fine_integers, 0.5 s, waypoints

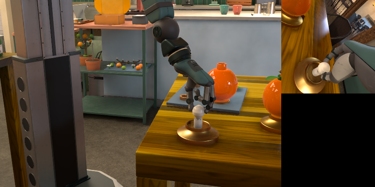R 701 0 89, 0 0 -100, 100 -2 0, 14, tips 8 26 124, 22 66 125, 6 45 69. Camera 1203 -741 409, -67 68 -30, 71 70 -1
70060,34,8859,22402,21969,5,1410,810,2635,12443,2197,6595,12539,637,4494,6933

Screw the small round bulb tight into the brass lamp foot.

70033,49,8844,22410,21967,3,2282,1699,1979,12417,1362,7259,12522,637,4493,6856
